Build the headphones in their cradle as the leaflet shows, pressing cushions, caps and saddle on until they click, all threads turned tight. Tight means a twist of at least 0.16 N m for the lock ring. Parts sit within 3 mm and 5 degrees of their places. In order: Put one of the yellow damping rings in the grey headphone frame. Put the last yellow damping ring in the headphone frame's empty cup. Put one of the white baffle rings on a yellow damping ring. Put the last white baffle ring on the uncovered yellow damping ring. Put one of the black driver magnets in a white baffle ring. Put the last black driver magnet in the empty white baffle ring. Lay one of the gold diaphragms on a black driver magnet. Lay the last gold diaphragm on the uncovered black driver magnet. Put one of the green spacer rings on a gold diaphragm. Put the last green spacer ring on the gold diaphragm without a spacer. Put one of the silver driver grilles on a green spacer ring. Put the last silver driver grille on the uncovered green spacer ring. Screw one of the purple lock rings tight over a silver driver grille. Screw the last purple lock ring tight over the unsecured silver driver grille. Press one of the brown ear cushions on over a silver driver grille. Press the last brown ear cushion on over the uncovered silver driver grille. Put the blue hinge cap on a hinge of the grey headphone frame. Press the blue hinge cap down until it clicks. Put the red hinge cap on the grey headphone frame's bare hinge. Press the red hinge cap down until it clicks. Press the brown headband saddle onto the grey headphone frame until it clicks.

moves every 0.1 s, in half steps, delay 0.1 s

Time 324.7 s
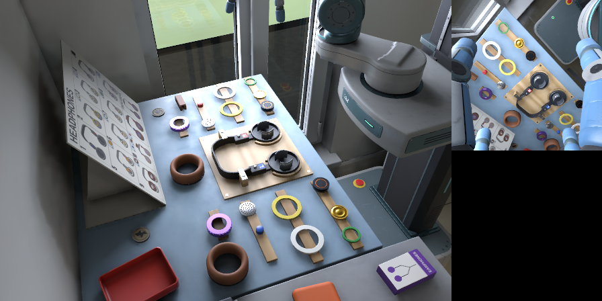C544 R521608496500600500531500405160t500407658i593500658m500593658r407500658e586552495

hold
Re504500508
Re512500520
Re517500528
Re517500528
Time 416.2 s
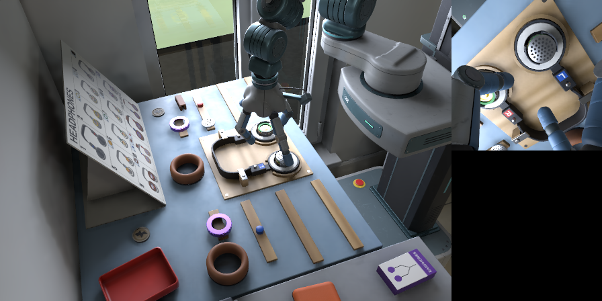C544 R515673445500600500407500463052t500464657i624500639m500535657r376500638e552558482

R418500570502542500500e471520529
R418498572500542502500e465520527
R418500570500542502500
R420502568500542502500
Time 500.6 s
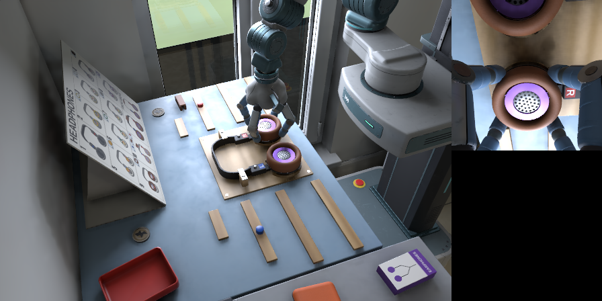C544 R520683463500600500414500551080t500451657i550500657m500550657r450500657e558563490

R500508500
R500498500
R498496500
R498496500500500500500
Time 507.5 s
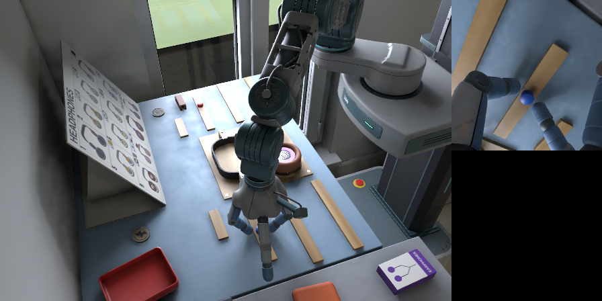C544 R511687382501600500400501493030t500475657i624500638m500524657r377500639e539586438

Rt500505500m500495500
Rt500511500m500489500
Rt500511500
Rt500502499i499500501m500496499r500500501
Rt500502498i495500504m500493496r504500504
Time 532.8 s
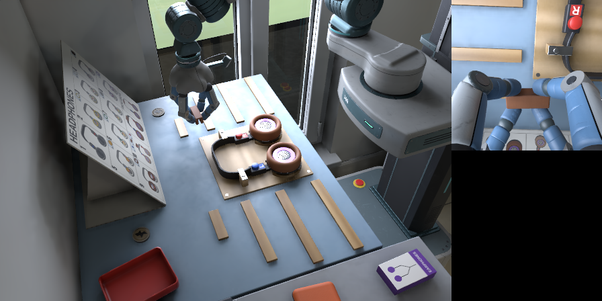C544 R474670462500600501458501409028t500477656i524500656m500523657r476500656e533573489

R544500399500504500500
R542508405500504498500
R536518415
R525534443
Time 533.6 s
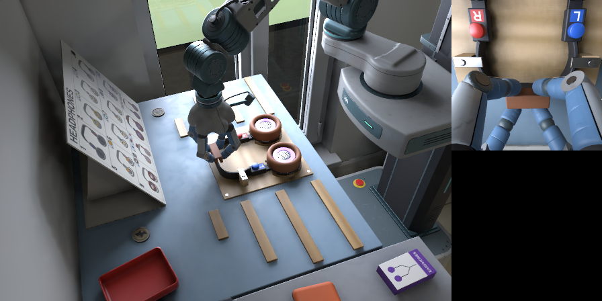C544 R486677435501600500455501411028t500477656i524500656m500523657r476500656e534575473

hold
hold
R498508502500502500500t500511496i481499491r519499491
R498514504i481499491r519499491
R500518504500502500500i481499491r519499491
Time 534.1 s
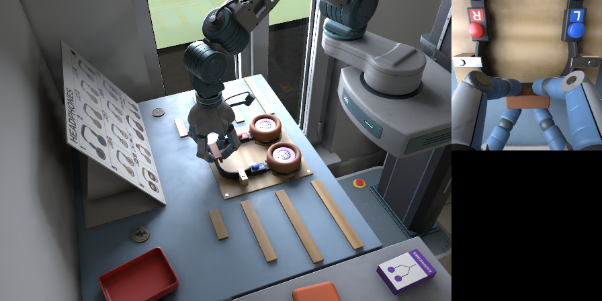C544 R486678435500600500455500411028t500477656i524500656m500523657r476500656e534575473

R500518502i481499491r519499491
R500518500i481499490r519499490
R500516500i481499490r519499490
R500516500i481498490r519498490
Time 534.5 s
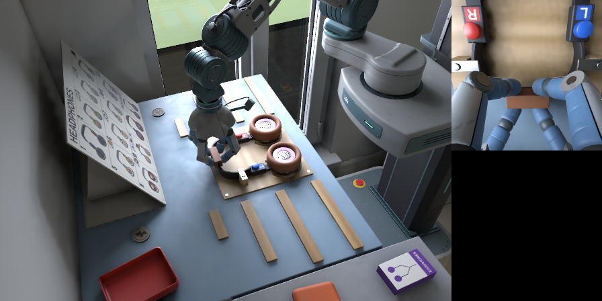C544 R486682436500600500454500411028t500477657i524500656m500523657r476500656e533577472

R500514500i481498491r519498491
R500514500i481498491r519498491
R500520500i481498491r519498491e498516500
R500520500i481498491r519498491
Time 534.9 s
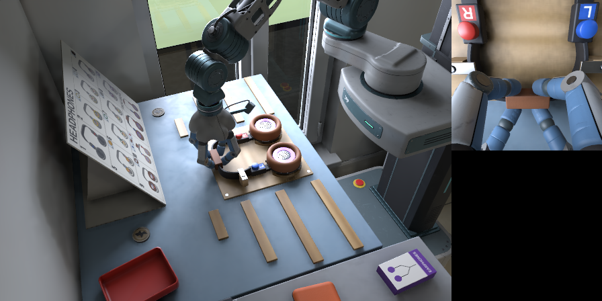C544 R486684436500600500454500411028t500477656i524500656m500523657r476500656e532578472

R500518500500500500500t500512494i482500491m500481490
R500506500
R500496500
R500494500
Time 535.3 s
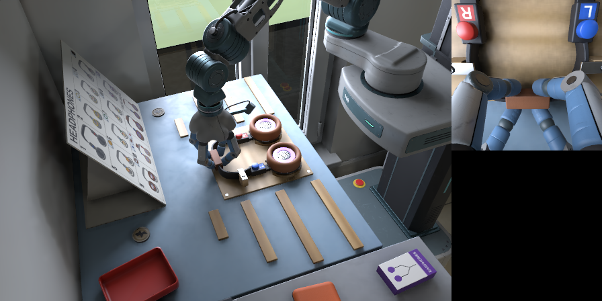C544 R486684436500600500454500411027t500477656i524500656m500523656r476500656e533579472

hold
hold
R500500500
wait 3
Rt500507497i489500495m500488495r512500495
Rt500501499i498500499m500498499r502500499
Rt500498500i502500500m500502500r498500500
Rt500497500i503500500m500504500r496500500
Rt500496500i504500500m500504500r496500500
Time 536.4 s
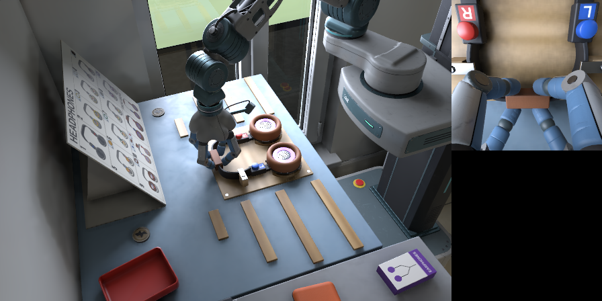C544 R486684436500600500454500411031t500475656i526500656m500525657r474500657e533578472

Ri503500500
hold
Rt500499500i501500500m500502500r498500500
Rt500498501i502500501
Rt500498501m500502501
Rt500498501i502500501r499500501
hold
Rm500501500
R500498500i501500500r499500500
R500478500
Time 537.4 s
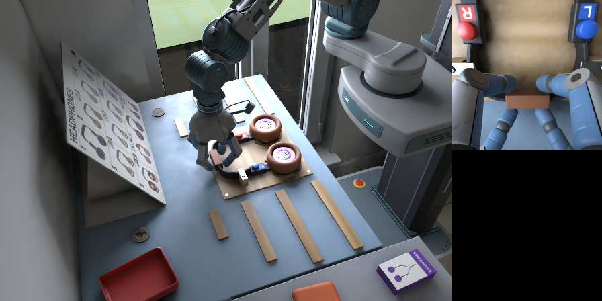C544 R486684436500600500454500411043t500469657i531500657m500531658r469500658e533578472

R500450500
R504422502
R512406504t500496500i503500500m500503500r497500500
R528400509t500484500i515500500m500515500r485500500
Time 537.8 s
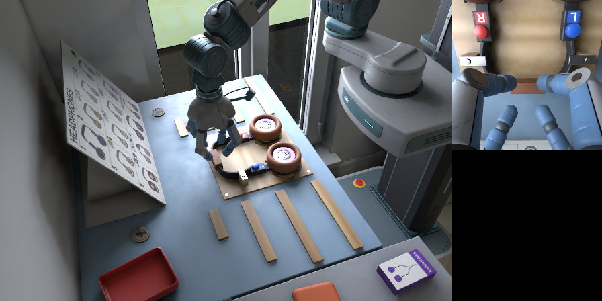C544 R486672436500600500454500411044t500469657i531500657m500531658r468500657e536574474

R544404513t500473500i527500500m500527500r473500500
R554412519t500477500i524500500m500524500r476500500
R560420521e561464539
R552438517
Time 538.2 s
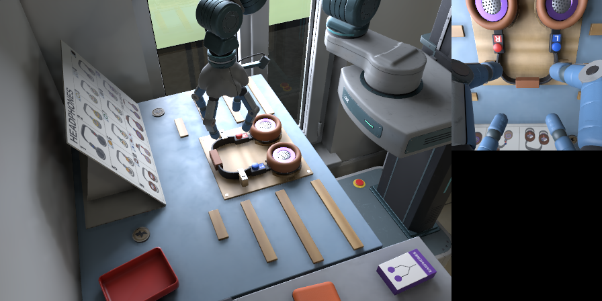C544 R496652439499600500454499411093t500443658i555500658m500555658r444500658e546563481

R538458513
R520478506
hold
hold
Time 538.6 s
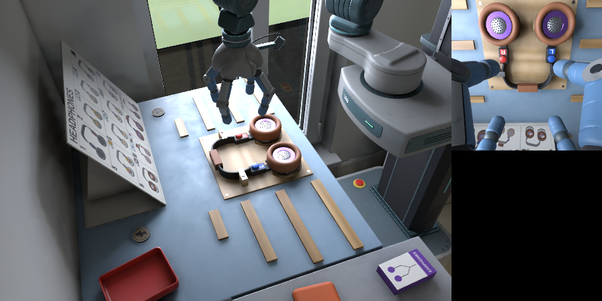C544 R502644441500600500454500411099t500441658i559500657m500559658r441500658e555559487

hold
hold
hold
hold
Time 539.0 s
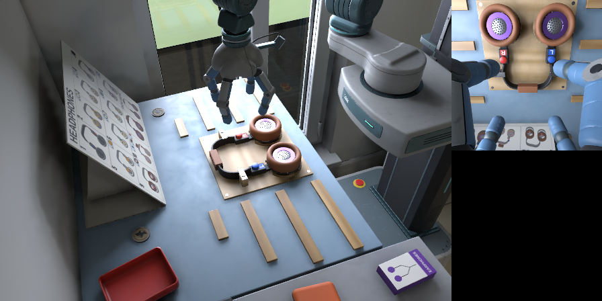C544 R502644441500600500454500411099t500441658i559500657m500559658r441500658e555559487

hold
hold
hold
hold
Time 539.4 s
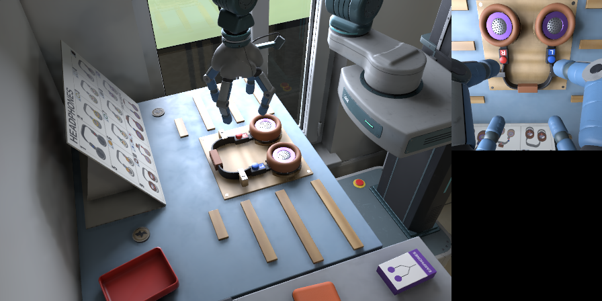C544 R502644441500600500454500411099t500441658i559500657m500559658r441500658e555559487

hold
hold
hold
hold
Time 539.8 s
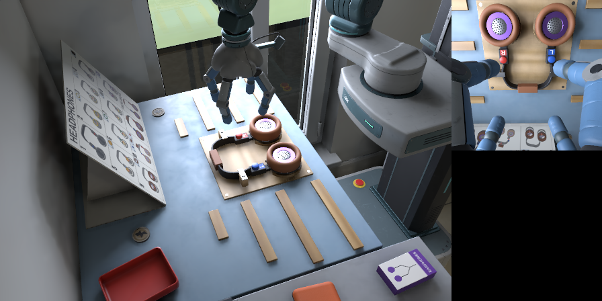C544 R502644441500600500454500411099t500441658i559500657m500559658r441500658e555559487

done
